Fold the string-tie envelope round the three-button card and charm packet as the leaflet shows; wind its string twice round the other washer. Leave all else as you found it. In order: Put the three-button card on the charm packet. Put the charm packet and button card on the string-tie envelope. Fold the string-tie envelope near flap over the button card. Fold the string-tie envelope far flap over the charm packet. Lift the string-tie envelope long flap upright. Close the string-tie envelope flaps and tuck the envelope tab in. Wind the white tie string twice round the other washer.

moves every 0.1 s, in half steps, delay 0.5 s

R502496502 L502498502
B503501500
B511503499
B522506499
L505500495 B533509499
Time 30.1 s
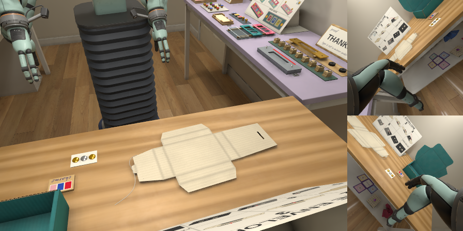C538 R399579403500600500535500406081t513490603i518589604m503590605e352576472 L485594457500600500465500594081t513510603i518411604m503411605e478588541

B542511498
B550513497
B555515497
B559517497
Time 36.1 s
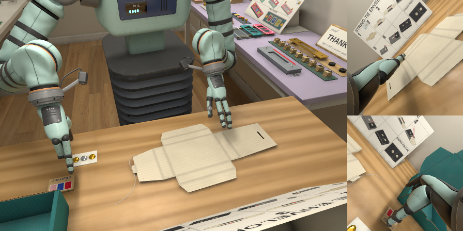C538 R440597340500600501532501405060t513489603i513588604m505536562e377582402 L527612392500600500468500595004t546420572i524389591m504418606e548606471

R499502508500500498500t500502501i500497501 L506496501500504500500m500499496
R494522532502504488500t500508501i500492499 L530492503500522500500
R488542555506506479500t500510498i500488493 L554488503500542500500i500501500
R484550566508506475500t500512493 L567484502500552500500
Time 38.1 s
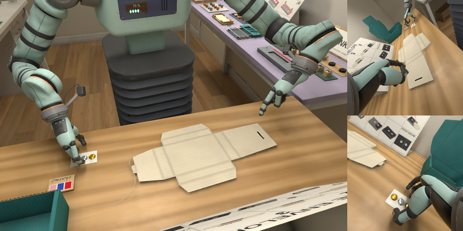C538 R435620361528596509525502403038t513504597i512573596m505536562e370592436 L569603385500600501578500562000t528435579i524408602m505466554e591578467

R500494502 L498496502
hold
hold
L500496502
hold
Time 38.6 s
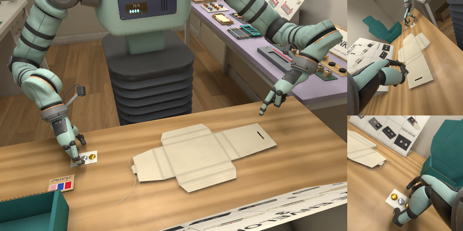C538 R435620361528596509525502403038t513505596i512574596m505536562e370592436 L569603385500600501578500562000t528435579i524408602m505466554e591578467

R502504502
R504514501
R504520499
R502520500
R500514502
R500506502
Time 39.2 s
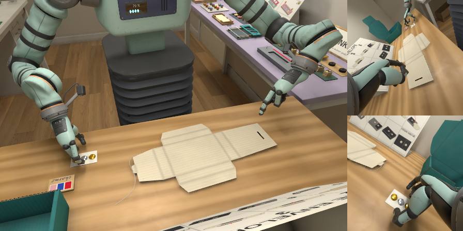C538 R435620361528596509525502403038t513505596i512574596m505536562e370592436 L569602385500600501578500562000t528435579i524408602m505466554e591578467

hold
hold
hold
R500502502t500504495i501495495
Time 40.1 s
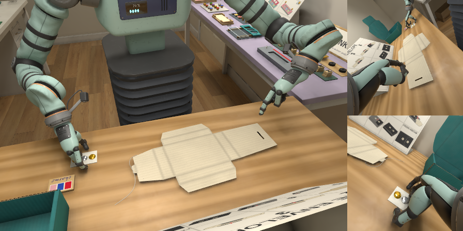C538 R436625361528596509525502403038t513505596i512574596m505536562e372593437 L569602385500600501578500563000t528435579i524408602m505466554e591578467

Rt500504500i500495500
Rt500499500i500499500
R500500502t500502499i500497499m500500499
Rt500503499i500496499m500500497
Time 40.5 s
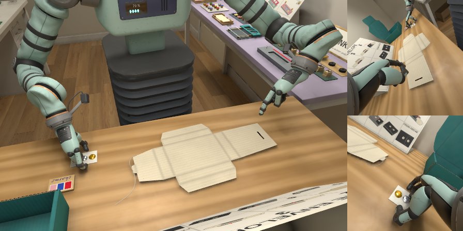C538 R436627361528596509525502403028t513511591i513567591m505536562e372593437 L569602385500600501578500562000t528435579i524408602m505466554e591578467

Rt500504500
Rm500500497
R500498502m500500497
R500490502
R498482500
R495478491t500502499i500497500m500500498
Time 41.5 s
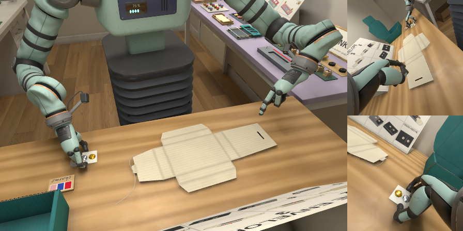C538 R436625361528596509525502403025t513513591i513565591m505537557e372593437 L569602385500600501578500562000t528435579i524408602m505466554e591578467

R482494454
R482494452
R482496454
R484502465
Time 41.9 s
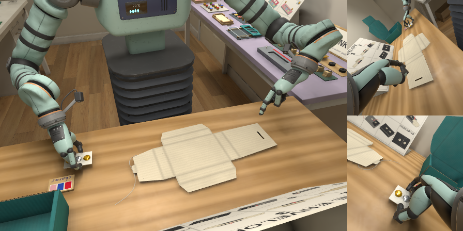C538 R434622354528596509525502403025t513513591i513565592m505537556e371591431 L569602385500600501578500563000t528435579i524408602m505466554e591578467

R488506474
R493510484
R497512495
R500506500
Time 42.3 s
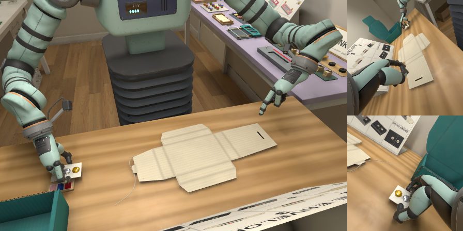C538 R430621344528596509525502403025t513513591i513565592m505537557e371589423 L569602385500600501578500562000t528435579i524408602m505466554e591578467

hold
hold
Rt500501500
Ri500499500
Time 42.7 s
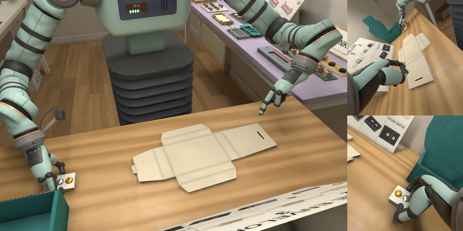C538 R428624339528596509525502403025t513513591i513565592m505537557e372589421 L569602385500600501578500562000t528435579i524408602m505466554e591578467

Rt500499500i500501500
Rt499499500i500502500
Rt500497500i500503500
Rt500493505i500507504m500500503
Rt500494504m500500504
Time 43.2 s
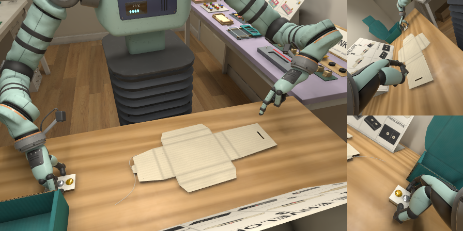C538 R428625339528596509525502403025t513513591i513565592m505537557e372589421 L569602385500600501578500563000t528435579i524408602m505466554e591578467

Rm500500504
R498498502500500502500
R498498502495500515500m500500502
R500500500493500529500
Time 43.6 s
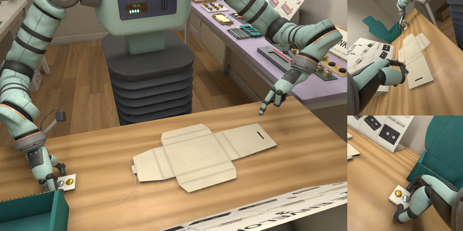C538 R428625339528596509525502403028t513511591i513568592m505537557e372589421 L569602385500600501578500562000t528435579i524408602m505466554e591578467

R502500500492498535500
R500500500490498535500
R500498500494500521500
R500498502499500508500i499500500
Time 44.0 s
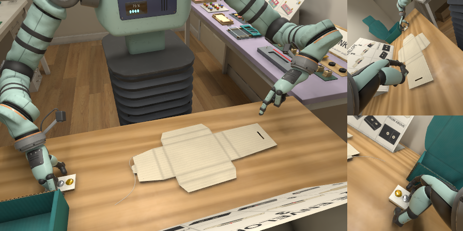C538 R428625339525596508525502403036t513506595i513573596m505536561e372590421 L569602385500600501578500562000t528435579i524408602m505466554e591578467

hold
hold
hold
hold
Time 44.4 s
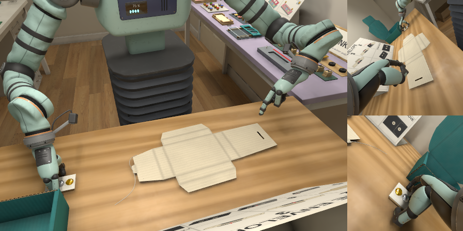C538 R427625339501600502525501403036t513506595i513573596m505536562e375590418 L569602385500600501578500562000t528435579i524408602m505466554e591578467

R500500502
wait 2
R498502502t500504496i501495496
R498506502
R500506502i500495497
R500504502t500504499i500496500
Rt501505499i501495500
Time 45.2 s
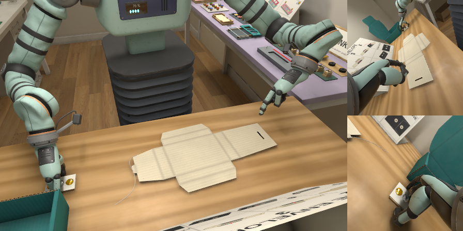C538 R427625339500600501525501403036t513506595i512573595m505536562e375590418 L569602385500600501578500563000t528435579i524408602m505466554e591578467

R499502504
Rt500501500i500499500
Rt499503500i500497500m500500498
Rm500500497
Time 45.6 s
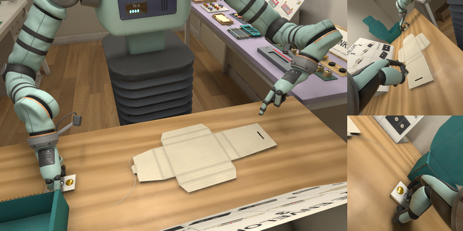C538 R427627339500600501525501403029t513510591i513568591m505536562e375590418 L569602385500600501578500562000t528435579i524408602m505466554e591578467

R500500502t500504499i500496500
R500492502m500500497
R502480502
R513464504
R528458511t500502500m500500497
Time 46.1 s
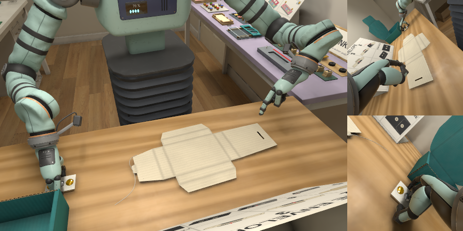C538 R427627339500600501525501403027t513512591i513567591m505537561e375591419 L569602385500600501578500563000t528435579i524408602m505466554e591578467

R552466517500498500500
R570478520500496500500
R581488523500496500500
R589496526500496500500
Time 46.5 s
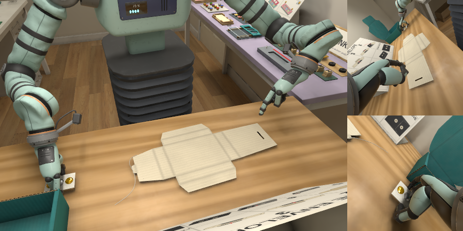C538 R428623339500600502525502403026t513513590i513568591m505537558e375590417 L569602385500600501578500562000t528435579i524408602m505466554e591578467

R590496528498494500500
R590496528498494498500 L494500501500502500500
R590496528500494498500 L466514488500508500500
R590496528500494500500 L436528472498512500500
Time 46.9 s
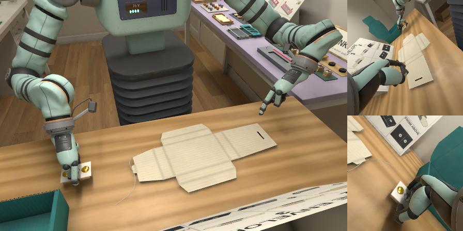C538 R443618344500600502527502404027t513513591i513567591m505537555e383593413 L569602385500600501578500563000t528435579i524408602m505466554e591578467

R589498526500494500500 L423534466498514500500
R589498526500494498500 L421534466500514500500e456528452
R590496528 L426532469500514500500e453526455
R590496528498496498500 L434534472500514500500
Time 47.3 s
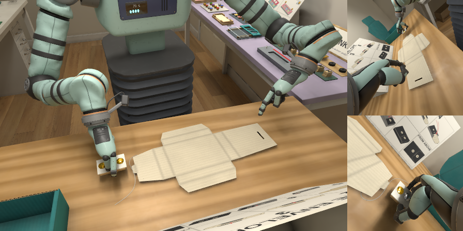C538 R463618350500600501531501405027t513513591i513567591m505537555e397598410 L566604384500600501580499560000t528435579i524408602m505466554e589579465

R590496528498494500500e560490482 L453534481498508500500
R589496528498494500500e550476460 L471536491498504500500
R585498527500494498500e541468450 L487534496
R575506523500494498500e539468454 L496532499
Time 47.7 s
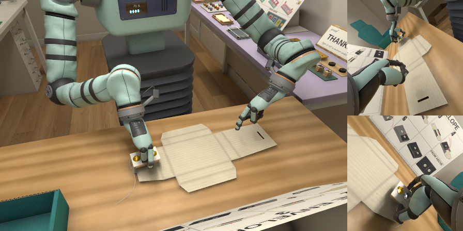C538 R484618355500600501535501406027t513513591i513567591m505537555e414600409 L549612376500600501586499551000t528435579i524408602m505466554e580585455

R554518516e531478473 L498526502
R533528510e520492491 L499518504
R517528507e509498497 L499508504
R506524503
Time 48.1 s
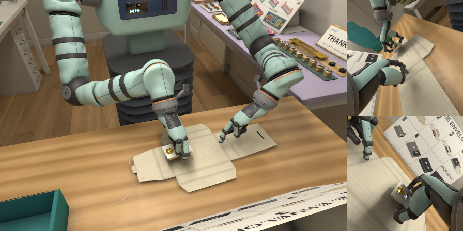C538 R504618361500600500539500408027t513513591i513567591m505537555e426596402 L542621373500600501588499547000t528435579i524408602m505466554e574588452

R498514500
Li501503501
hold
hold
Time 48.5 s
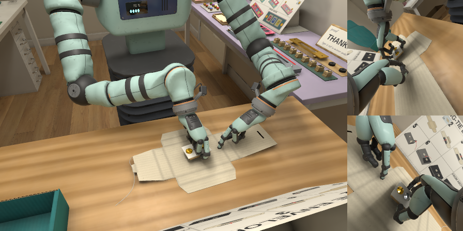C538 R513624364500600500540500408027t513513591i513567591m505537555e431594399 L542625373499600500588501547000t528435579i523406601m505466554e573590453

hold
Li501503502
R498496500 Li501504502
hold
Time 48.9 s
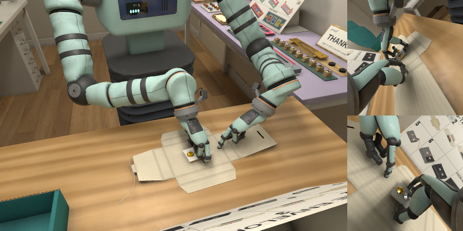C538 R513626364500600500540500408027t513513591i513567591m505537555e431594399 L542625373498600500588502547000t528435579i524406601m505466554e572590453

R498496500
R498496500
Li501504501
Rt500502500 L498506502
Rt500501500i500499500 L498508502
R498494500t500499500i500501500 Li501504502
R498482500i500502500 L500510502
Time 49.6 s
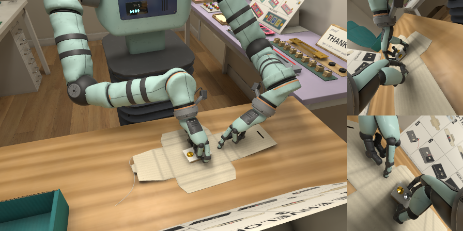C538 R513626364500600500540500408027t513513591i513567591m505537555e431594399 L542625373498600499588502547000t528435579i524407602m505466554e572590453

R498470502t499498500i500502500 Li501505502
R497468508498502498500e499494492 Li501505502
R497472518497504493500t500498500m500500501e490492488
R495484542492506486500m500500504e478510508
R490496565489508480500m500500505e469530535 Li500506502
R489502575488510476500m500500505e465536549
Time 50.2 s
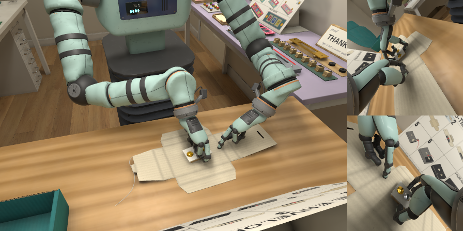C538 R513624364500600500540500408029t513511591i513569591m505537555e431594399 L542625373498600499588502548000t528435579i525406602m505466554e572590453

R489504573488510474500e467530551
R492508559490508478500m500500502
R494516544493506484500
R498524522
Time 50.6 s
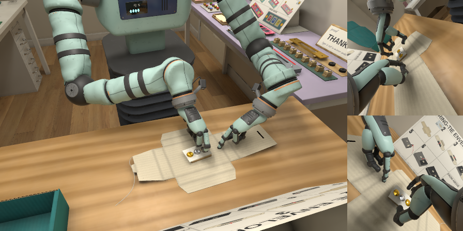C538 R513619370508600495536493407031t513509591i513569591m505536558e427596401 L542625373497600499588503548000t528435579i525406602m505466554e572590453

R499528504 Li500506502
R501518494500500500500 L498508502
R502504486
R502504486 Li500507502
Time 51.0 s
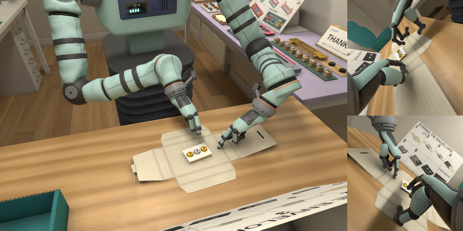C538 R511621384525596486528479406031t513509591i513570591m505536562e420601411 L542625373498600499588502548000t528435579i525407602m505466554e572590453

R502502488
R502498488
R502492490t500503500
R502486490
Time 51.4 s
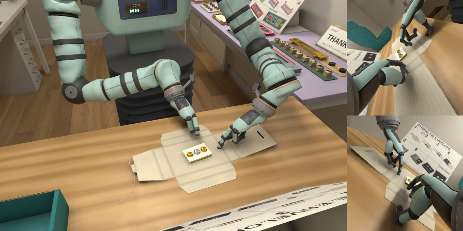C538 R512625386526595485526478406031t513509591i513570591m505536562e420601411 L542625373498600499588502548000t528435579i524407602m505466554e572590453

R502480488t500505499
R505480485
R505482481t501506498 Li503507502
R505486483t501500499
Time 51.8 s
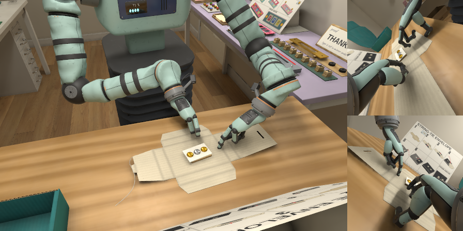C538 R512624384526595486527479406034t513506592i513570591m505536562e421601411 L542625373498600499588502548000t528435579i523407602m505466554e572590453

R505490485
R503494484t500498500 Li502508502
R503498482 Li502508503
R505504481 Li502509503
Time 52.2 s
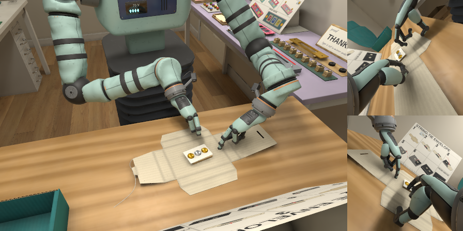C538 R513621382526595485526478406030t512510591i513570591m505536562e422601409 L542625372498600499588502548000t528435579i523407602m505466554e572590453

R505508483
R502510486
R502510490
R501506494
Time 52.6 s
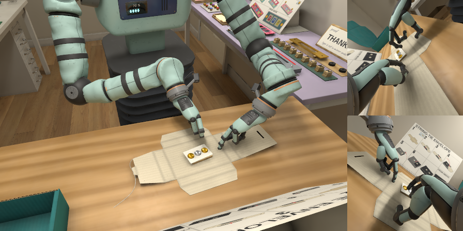C538 R514620378526595485526478406030t513510591i513570591m505536562e423600407 L542625372498600499588502548000t528435579i524407601m505466554e572590453

R498500498 Li503509503
hold
hold
R492478509
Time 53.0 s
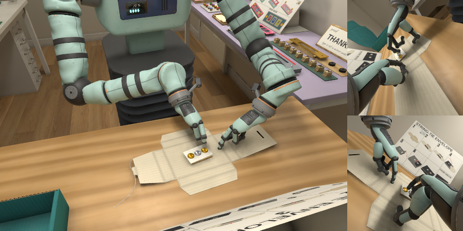C538 R515622374526595485526478406031t513510591i513570591m505536562e424599406 L542625372498600499588502548000t528435579i524407602m505466554e572590453

R486462520e495504505
R484472534
R482494546
R484512544
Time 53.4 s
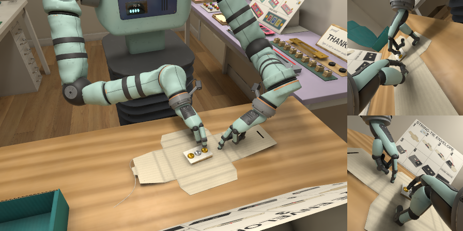C538 R516623374526595485526478406031t513510591i513570591m505536562e424598405 L542625372498600499588502548000t528435579i524407602m505466554e572590453

R488526534
R493534517 Li503510503
R497532504e491498492
R501518492
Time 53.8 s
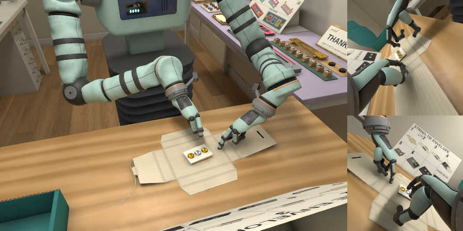C538 R512618380526595485526478406031t513510591i513570591m505536562e422601409 L542625372498600499588502548000t528435579i524407602m505466554e572590453

R502508486
R505508485
R505506485
R504500487
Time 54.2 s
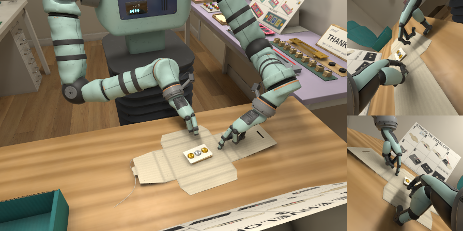C538 R511625385527595485526478406031t513510591i513570591m505536562e419602412 L542625372498600499588502548000t528435579i524407602m505466554e572590453

R504494487
R504488487t500504500
R504484489
R504482487t501506499 L499510506
